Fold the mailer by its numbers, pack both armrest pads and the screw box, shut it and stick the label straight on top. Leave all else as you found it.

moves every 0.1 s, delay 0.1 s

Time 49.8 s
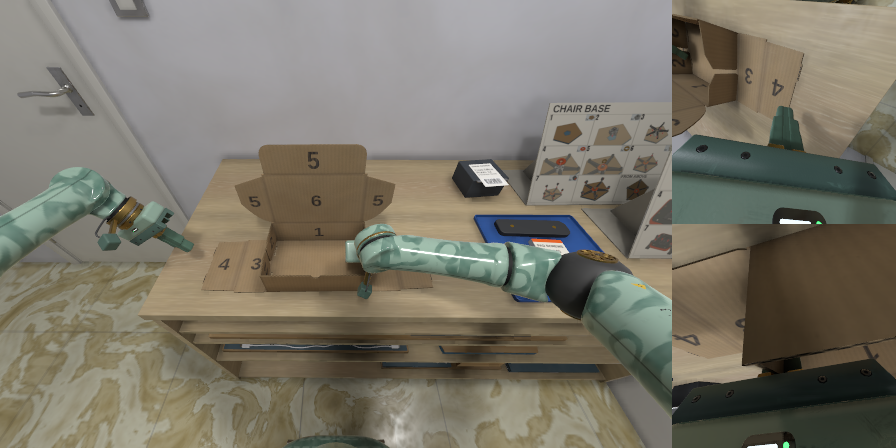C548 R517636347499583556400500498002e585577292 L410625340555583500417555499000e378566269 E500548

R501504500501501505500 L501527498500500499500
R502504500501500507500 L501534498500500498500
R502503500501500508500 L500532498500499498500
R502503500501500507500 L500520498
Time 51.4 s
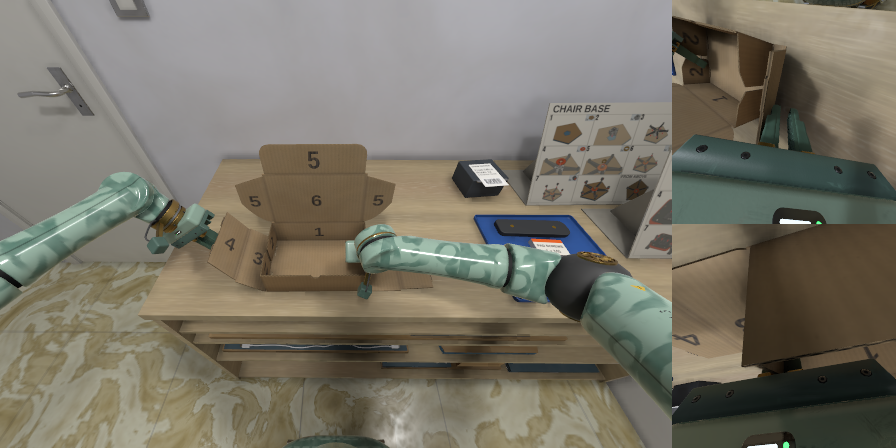C548 R517636348499583556400500498003e585578292 L435624339559581501419559499027e381570271 E500548

L521501501500500491532
L520502500500500491500
L522502500500500493500
L525502500500500499500
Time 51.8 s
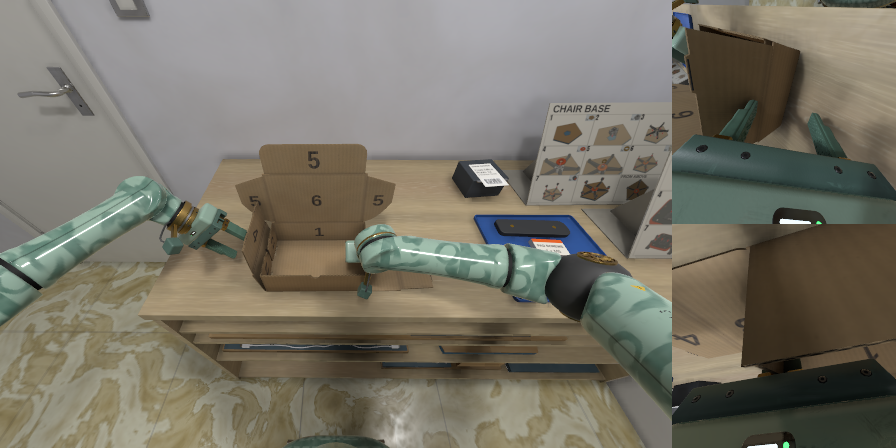C548 R517636348499583556400500498002e585578292 L444624340568573501427568499072e384573272 E500548

L527501500500500505492
L526500500500500512500
L526500500500500519492
R499505499 L524500500500500523500
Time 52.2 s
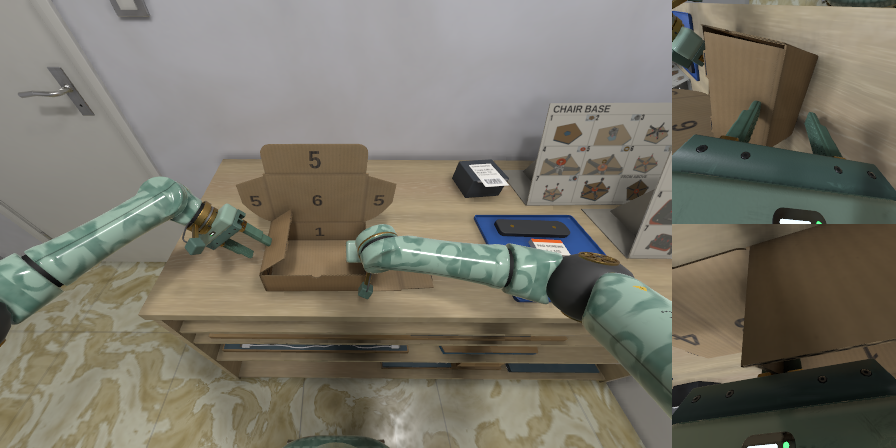C548 R518636348499583556400500498003e585578291 L454624340564577501423564499063e388574275 E500548

Re498500502 L519500500500500524500
L510500501500500516500
L503500501500500507500
hold
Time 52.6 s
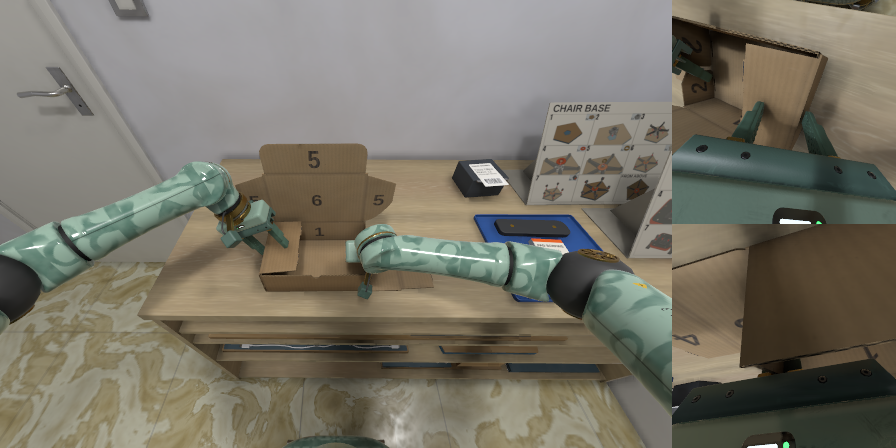C548 R517635347499583556400500498003e585577292 L462623340539592501408539499055e394569284 E500548

hold
L499509503506499508500
L499517505512498516500
L500520508516498518500
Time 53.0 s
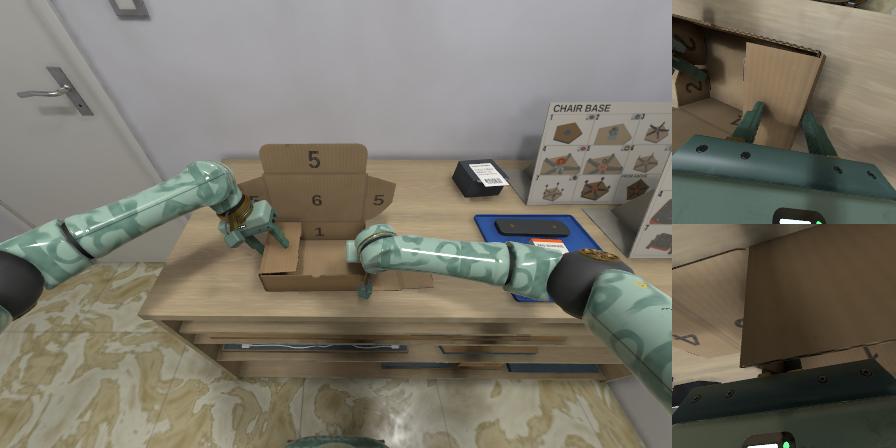C548 R517635348499583556400500498003e585577292 L462625340534594503406534500055e395568285 E500548

L499520510519497517497
L496519511521496517500
L492516512521495515484
L491509511519496509500
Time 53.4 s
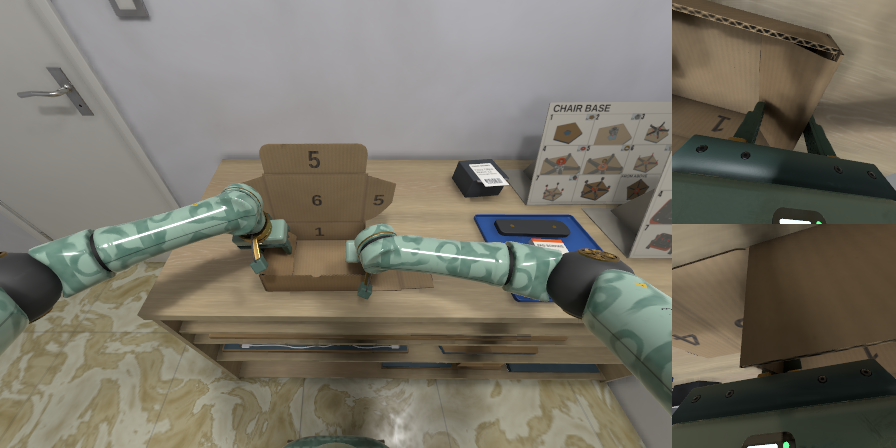C548 R517635348499583556400500498003e585577292 L461633344508595530400508501052e398572286 E500548

L491505509515499504484e494505492
L490502505509500501500
L490501503504500501490
L492502503501499502490
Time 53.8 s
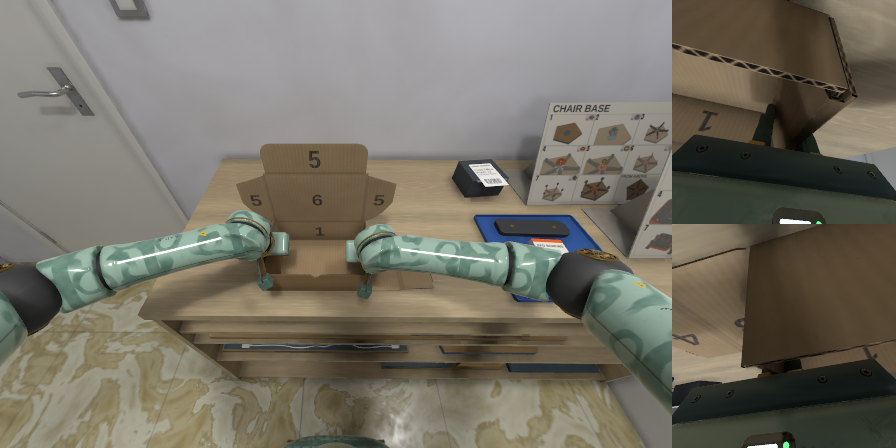C548 R517636348499583556400500499003e584577292 L458635347501587549400501500024e397574283 E500548

L494502502500499502490
L495503502500499502490
L496503502500499502491
L496503502499499503493
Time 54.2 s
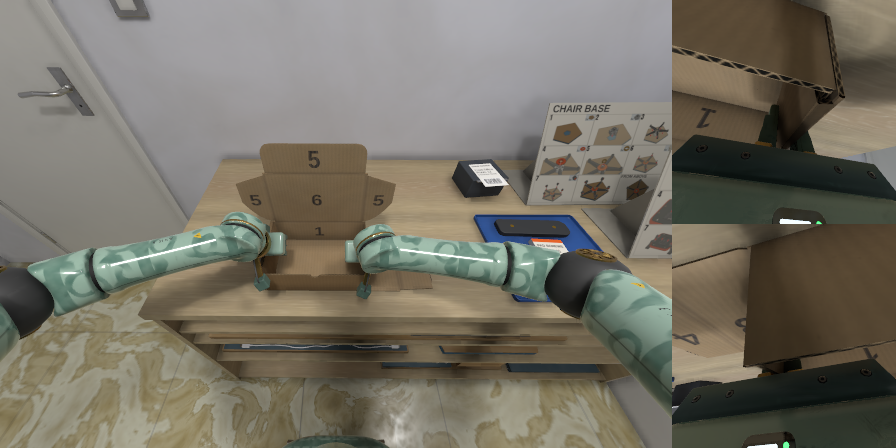C548 R517635348499583556400500499003e584577292 L457635347502586551400502499015e395574283 E500548

L498503502499499502494
L499503502499499501495
L499503502499499501495
hold
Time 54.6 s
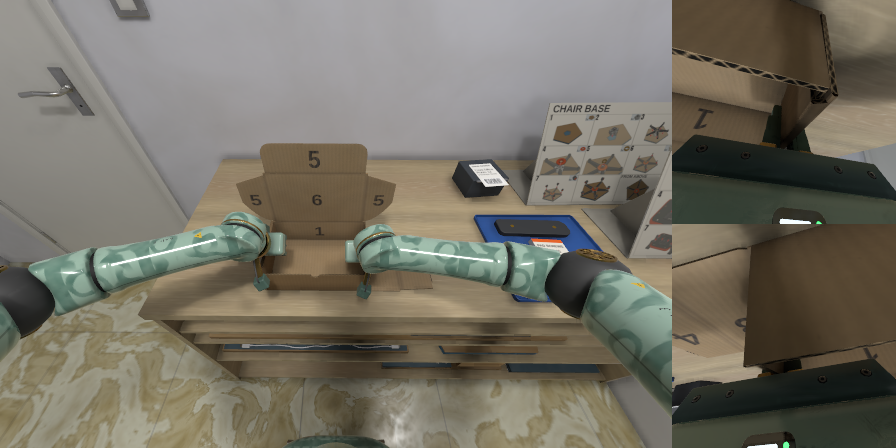C548 R517635348499583556400500499003e584577292 L456635347500586550400500499009e396574283 E500548

hold
L499503502499499500509
L499504501
L500509501
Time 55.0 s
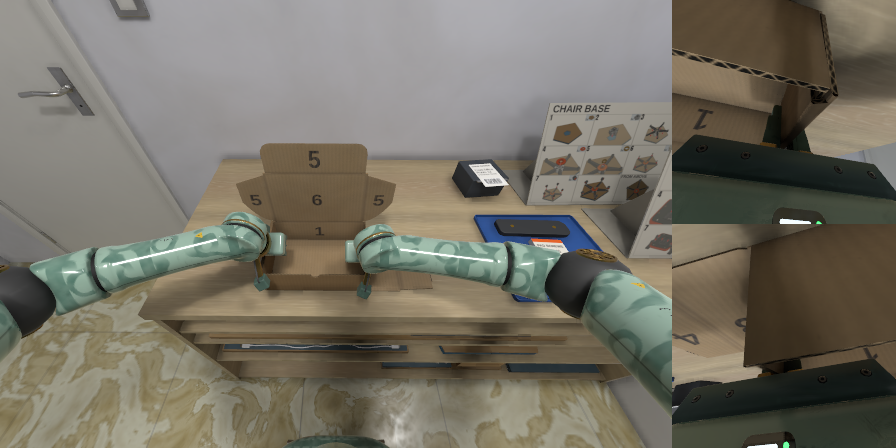C548 R517635348499583556400500499003e584577292 L456635347499586550400500499009e396574283 E500548

L500512500
L500513499500499500509
L500512500
L500510500500500500500
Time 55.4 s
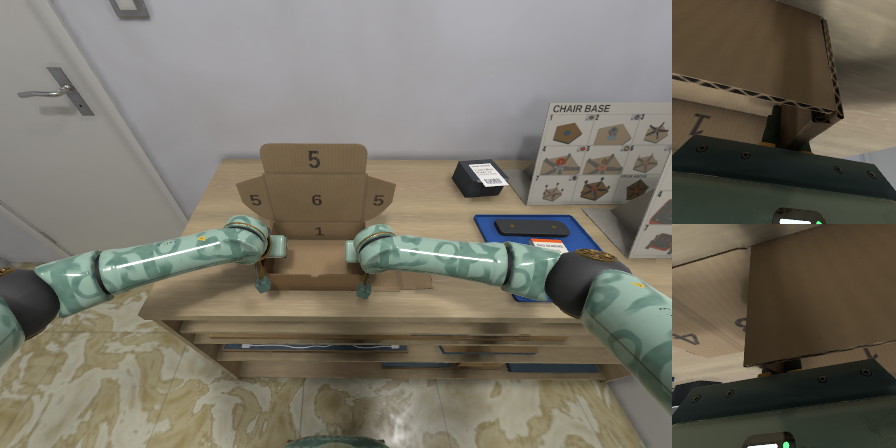C548 R517635348499583556400500499003e584577292 L456637347499587550400500499010e397575283 E500548

L500511500
L500511501
hold
hold
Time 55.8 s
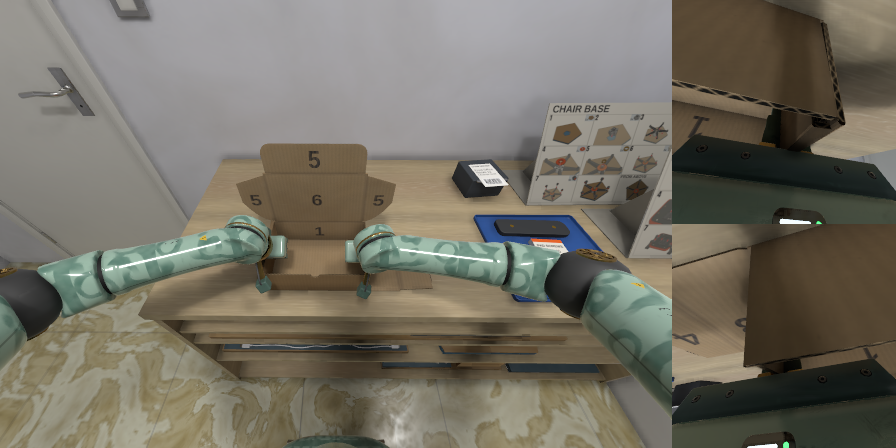C548 R517636348499583556400500499003e584577293 L456638347499587549400500499010e397576283 E500548

hold
R500501501500500500500
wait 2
L500510501
R500501501500500500528 L500509501502500500490
L500507501
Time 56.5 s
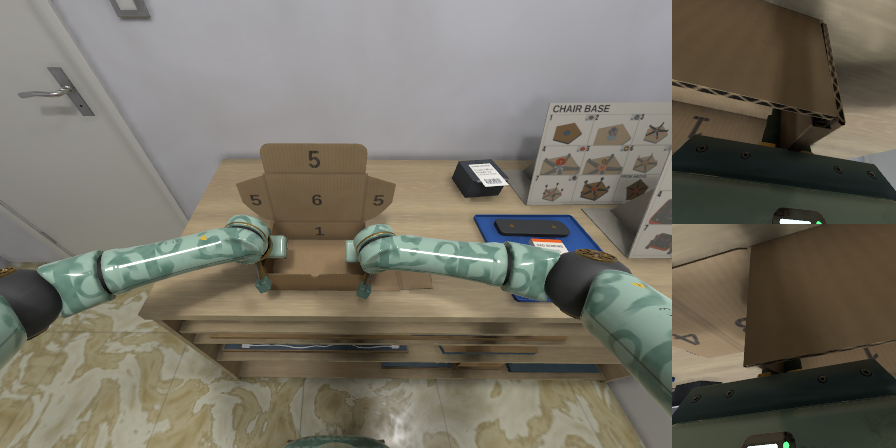C548 R517635348499583556400500499003e584577292 L456638347499587549400500499010e397575283 E500548

R500494500497500500500 L501505501
R500477496490500500500 L501503501
R502461492484501500500 L501501500
R505454491480501502500
